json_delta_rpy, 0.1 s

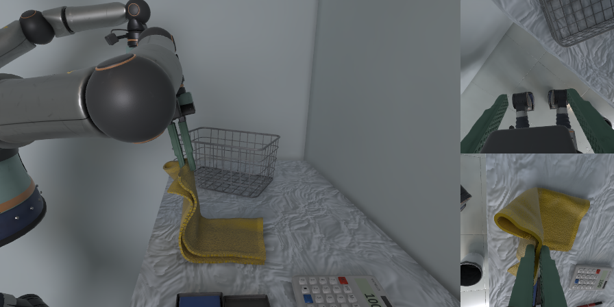R 332 -357 171, 15 -19 -97, 69 -68 24, 6. L 474 -5 272, 0 0 -100, 0 -100 0, 80. Camera -75 -805 361, 74 62 -26, 65 -76 3

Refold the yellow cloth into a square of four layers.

{"right": {"position": {"x": 8.5, "y": -9.5, "z": -11.6}, "rotation": {"roll": 2.1, "pitch": 1.9, "yaw": -1.1}, "grip": 0.07}}
